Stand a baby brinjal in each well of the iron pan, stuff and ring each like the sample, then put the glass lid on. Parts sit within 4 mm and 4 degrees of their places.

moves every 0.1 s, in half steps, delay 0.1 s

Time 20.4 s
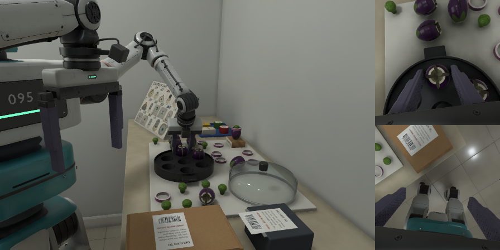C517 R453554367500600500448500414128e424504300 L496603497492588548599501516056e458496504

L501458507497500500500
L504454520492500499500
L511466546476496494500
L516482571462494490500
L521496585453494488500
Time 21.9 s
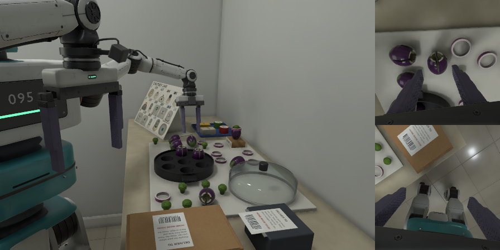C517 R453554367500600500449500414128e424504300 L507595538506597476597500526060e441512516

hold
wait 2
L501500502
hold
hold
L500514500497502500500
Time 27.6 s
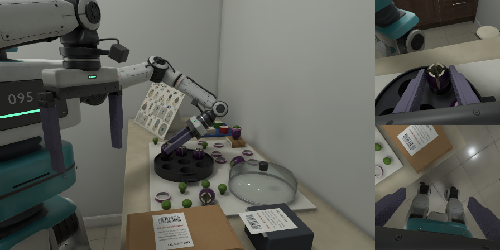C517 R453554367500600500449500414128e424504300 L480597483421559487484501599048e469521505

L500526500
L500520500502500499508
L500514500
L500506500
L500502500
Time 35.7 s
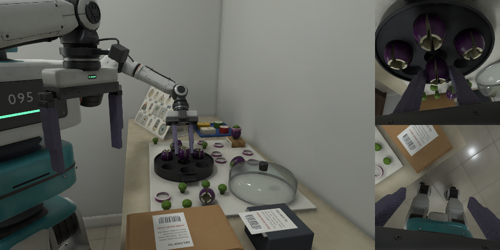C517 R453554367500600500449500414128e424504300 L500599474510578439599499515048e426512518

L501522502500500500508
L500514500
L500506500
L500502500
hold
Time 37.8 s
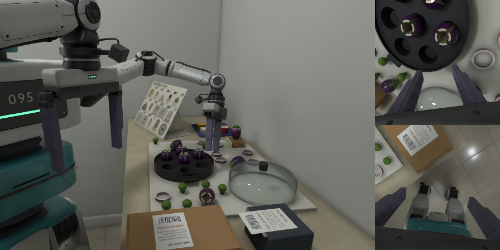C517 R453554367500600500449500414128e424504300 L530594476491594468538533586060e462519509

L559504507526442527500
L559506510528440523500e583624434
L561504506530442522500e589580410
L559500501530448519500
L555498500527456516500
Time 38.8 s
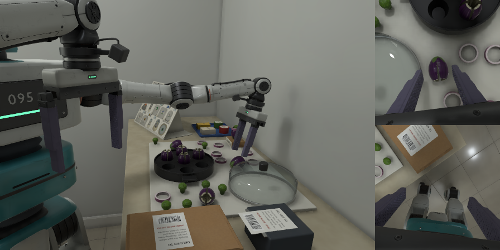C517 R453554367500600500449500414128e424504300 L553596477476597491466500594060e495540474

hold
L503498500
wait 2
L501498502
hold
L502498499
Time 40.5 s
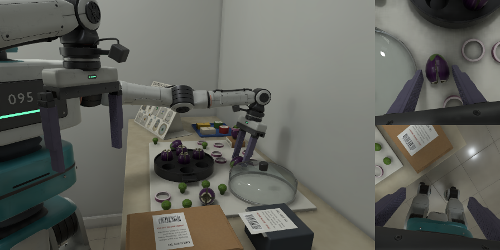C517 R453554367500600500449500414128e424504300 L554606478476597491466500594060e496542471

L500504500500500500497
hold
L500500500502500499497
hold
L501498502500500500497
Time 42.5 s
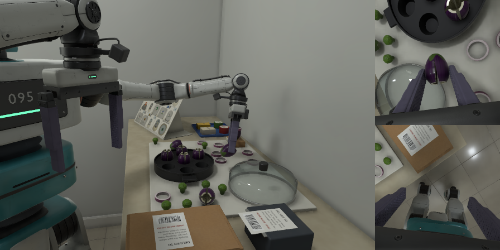C517 R453554367500600500449500414128e424504300 L540592472489594466520535591048e473536503

L441490469466550466500e423370548
L441492472467548462500e429390527
L442496476468548457500e428420520
L438500477469548452500
L438500477470546450500
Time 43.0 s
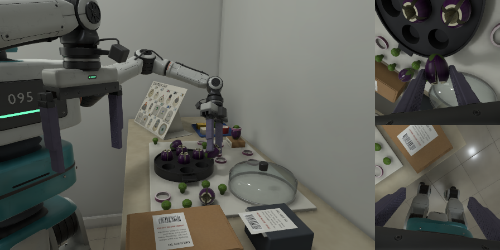C517 R453554367500600500448500414128e424504300 L526591464500583444567542561048e457512511

L438498477471544448497
L438500477474542446497
L439502479480536449497
L442502479483528456497e429536519
L453508482488520471497e438546517
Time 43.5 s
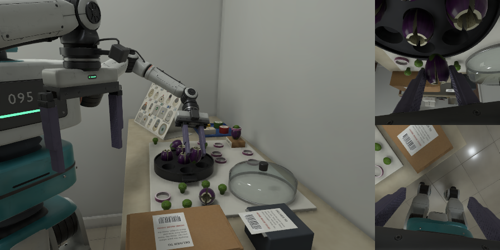C517 R453554367500600500449500414128e424504300 L507591458512562423598507521048e433514518

L468516488494512484497e461538510
L483516493498506494497e483518504
L495506497500502500497e496504501
L500500500501500502497e500500500
L500500500501500502497
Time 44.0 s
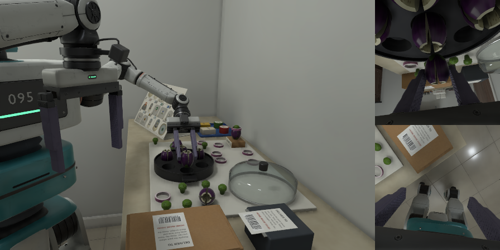C517 R453554367500600500448500414128e424504300 L503593456512559420599500516048e428519519

L500500500500500500497
L500508500500500500497
L500518503500500497497e497516503
L500526503500500497497e500526503
L501530502500500500497e503528503
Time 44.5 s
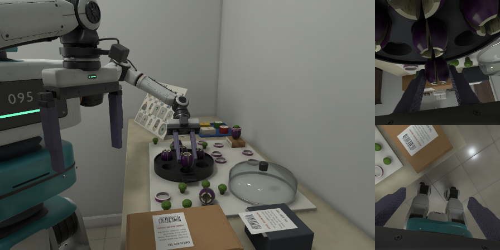C517 R453554367500600500449500414128e424504300 L502597456513559420599499515048e428522519

L500528500500500500497e497528503
L500522500500500500508e501522502
L498516501e498518501
L500508500e496514501
hold
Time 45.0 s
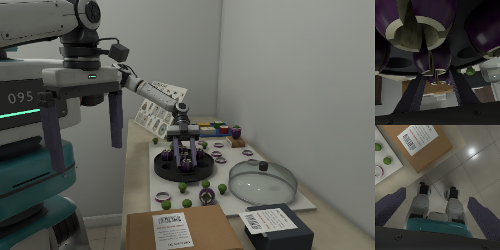C517 R453554367500600500449500414128e424504299 L502602456513559420599499515056e428528520

hold
hold
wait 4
L499502498
hold
L500500500
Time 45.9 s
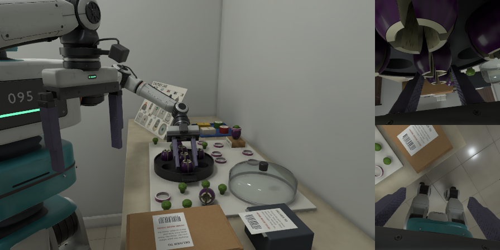C517 R453554367500600500448500414128e424504299 L502602456513559420599499515056e427528520

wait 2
L500490500
L500476500
L498458507501498504500
L496440514504496510500
L493444532509488526500
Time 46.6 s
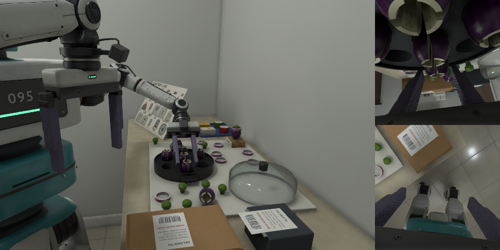C517 R453554367500600500449500414128e424504300 L502595457512560421599501517056e424525520

L492458552517480544500
L491474563522474553500
L489486567524472556500
L489494570527470556500
L489500570530466553500
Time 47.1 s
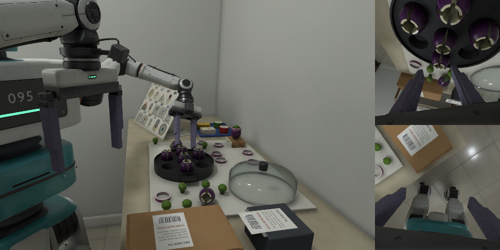C517 R453554367500600500449500414128e424504300 L500587473498577436584537541056e430512517

L488504571533464551500
L488504574533464548500
L488506574536464545500
L486508573538462544500
L486506573541462541500
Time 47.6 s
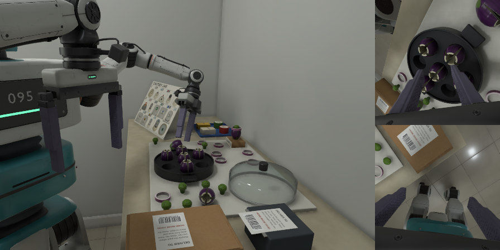C517 R453554367500600500449500414128e424504300 L497588493477588459542547578056e441505514

L486506573543462537500e545486482
L486506573546462534500
L485506574546462532500
L486512570542466527500
L488520563534474521500
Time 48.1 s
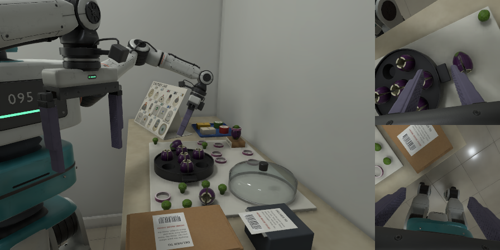C517 R453554367500600500448500414128e424504300 L493589514457589485496515599056e453504510

L491526545523484512500
L495528525512492505500
L496520511
L500510503
hold
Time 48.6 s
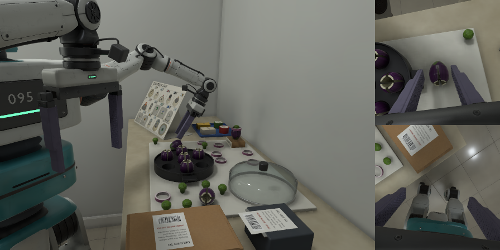C517 R453554367500600500449500414128e424504300 L491595522451587492484500599056e457507509

hold
L500514500
L500530500
L500540500
L501542502
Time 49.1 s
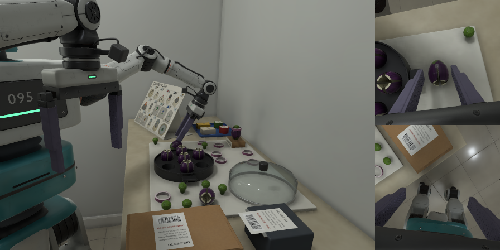C517 R453554367500600500449500414128e424504300 L491600522451587493485500599056e458510509

L500536500
L500528500500500497497
L498518501500500497497
L500510500500500500500
hold
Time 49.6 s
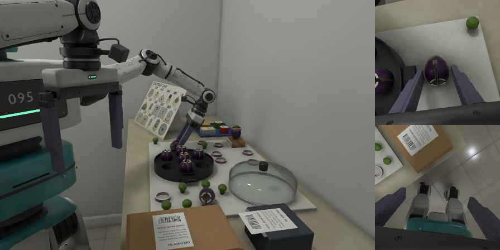C517 R453554367500600500449500414128e424504300 L491608522452587492485500599055e460513510

L500500500500500500497
hold
L500500500500500500497
hold
L502500499500500500497
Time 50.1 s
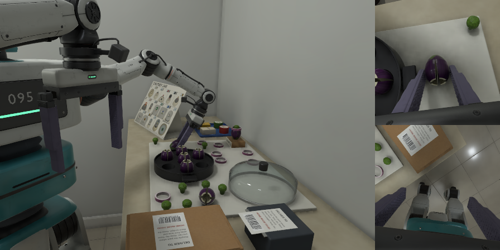C517 R453554367500600500449500414128e424504300 L491608522452587492485500599049e460513510

L500500500500500500497
L500500500500500500497
L500500500500500500497
L500498500500500500497
L500486500500500500497
L502468499499502498497
L505444490489510494497
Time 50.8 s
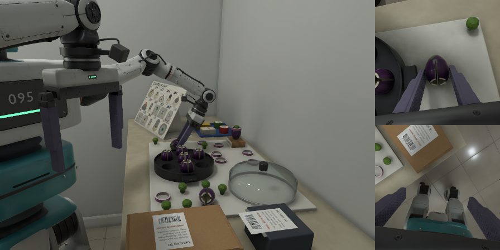C517 R453554367500600500449500414128e424504300 L491605522452588492485500599048e459512510

L508428482480520489497
L515430466469530479497
L523442451461540473497
L528456441460546469497
L532470433461546467497
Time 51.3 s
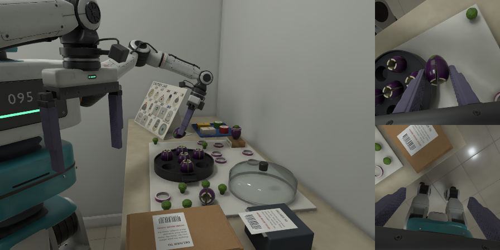C517 R453554367500600500449500414128e424504300 L496588511467592479520529594048e448504511

L535480427463546463497
L537490426464546462497
L535496427467546459497
L535500427469546458497
L533500429473544457497
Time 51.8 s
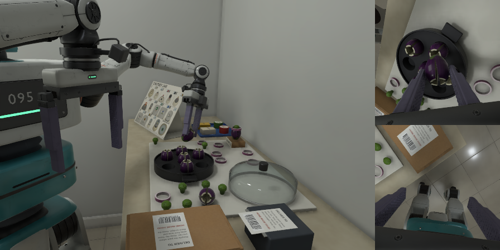C517 R453554367500600500449500414128e424504300 L506585491487590459569538561048e441508515

L534502426474544454497
L533504429477542452497
L532510433479540452497
L528522441485534458497
L525530449488526465497
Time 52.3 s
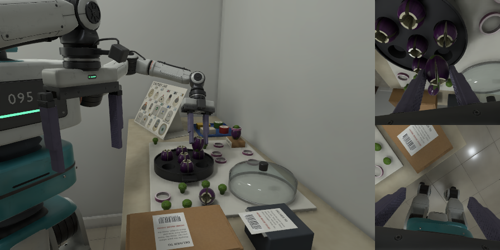C517 R453554367500600500449500414128e424504300 L514587474504582443596512525048e438514517

L517532467493514480497
L507530483498506491497
L502518496500502497497
L500506500500500500497
L498500501500500500497
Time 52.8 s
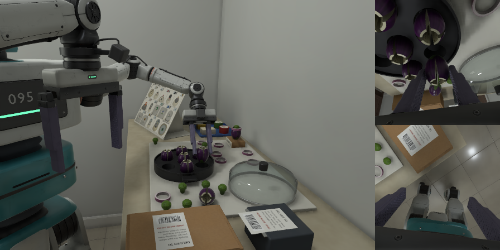C517 R453554367500600500449500414128e424504300 L517594467509579439599500515048e439518518

L498500501500500500497
L500500500500498500497
L500510500500500500497
L500520500500500500497
L500528500499500498497
L500530500
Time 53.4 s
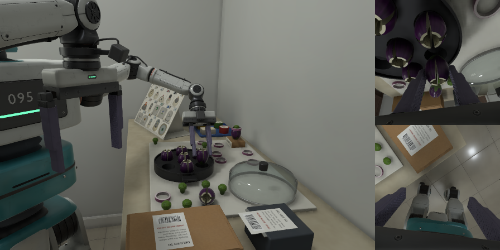C517 R453554367500600500449500414128e424504300 L517597467510579439599500515048e440519518

L500526500
L500520500501500502510
L500512500500500500508
L498508501
hold
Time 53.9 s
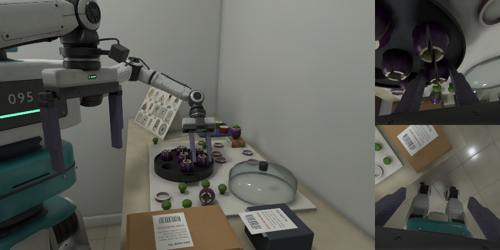C517 R453554367500600500449500414128e424504300 L517603467510578439599500515048e441520517

L500500500
hold
hold
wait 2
L500486500
L500468497503500500504
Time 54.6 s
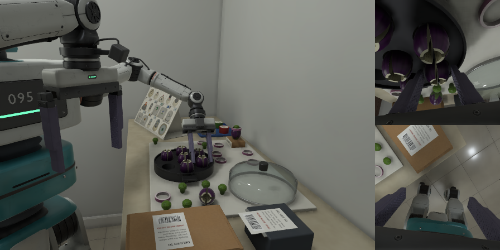C517 R453554367500600500449500414128e424504300 L517603467510578439599500515056e441520517

L499452490507502499500
L499444474514504498500e496470495
L501456449534506497500e513466491
L501476425551510495500
L502492414560514496500
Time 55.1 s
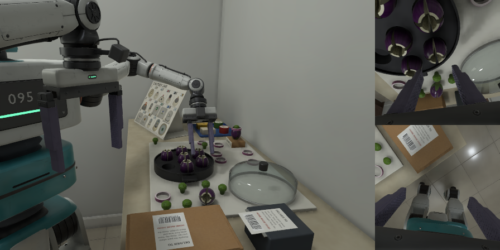C517 R453554367500600500449500414128e424504300 L517591459510589455599495511060e444514516

L502502414561514497500
L507504425553512497500
L507504435546510498500
L504504441543508497500e622610402
L504502449537506500500e596572401
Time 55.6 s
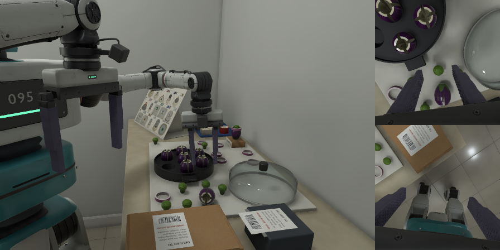C517 R453554367500600500449500414128e424504300 L517591438509600503599491494060e478538498

L502500459530506501500e570538413
L498506464527508503500e555506426
L500504463525508502500e550472430
L500502460528506502500e549452426
L501506449532508504500e553444396
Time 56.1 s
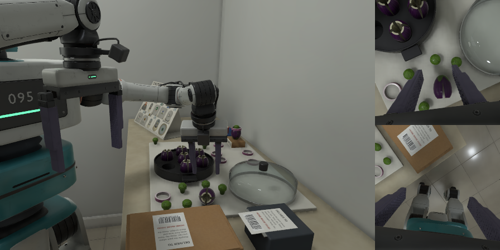C517 R453554367500600500449500414128e424504300 L517592426510595530599494486060e495537476

L501510443535508504500e547446383
Re500496500 L502514456523504502500e526462411
L499518474508502501500e511480451
L498514491503502500500e504494480
Le500496494
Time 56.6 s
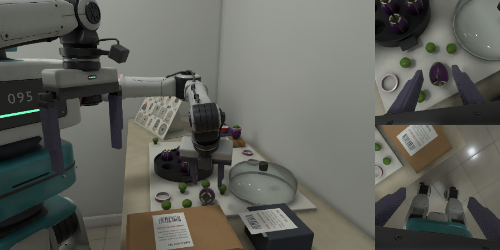C517 R453554367500600500449500414128e424504299 L517595415510586550598500481060e501529456

hold
hold
hold
L500502500
L501516502498500501500e500498497
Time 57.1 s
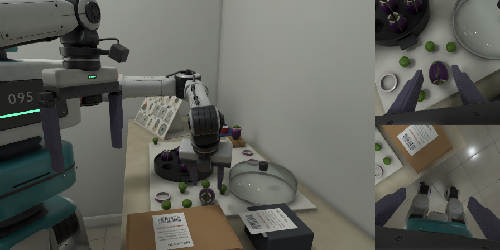C517 R453554367500600500448500414128e424504300 L517595415510586550598500480060e501528456

L501530502e500492497
L500538500e500492497
L500542500497502500497e500496497
L500538500500502500497e500500497
L500528500500500500500
